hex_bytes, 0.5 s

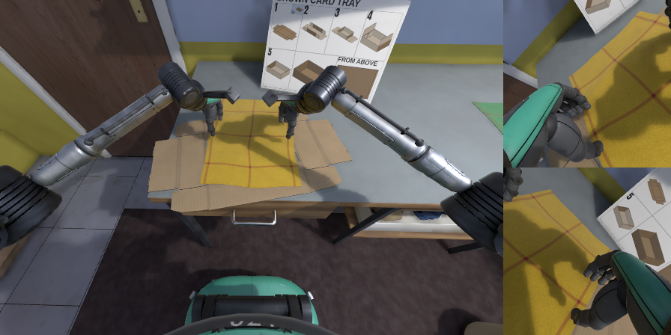R 106 400 427, -2 100 1, -14 -1 99, 55, tips 15 12 124, 21 82 125, 4 82 125, -12 83 122, -28 84 109. L -113 400 439, 0 100 1, -14 0 -99, 55, tips 15 -12 125, 21 -82 125, 4 -82 126, -12 -82 122, -27 -84 109. Base. Head 0 44. Camera 1218, 0 83 56, 100 0 0

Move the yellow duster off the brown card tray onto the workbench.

7FF80883C8008008006C780080080080080080080080080080080080080080080080780C8418008008006D4800800800800800800800800800800800800800800800800800800800800
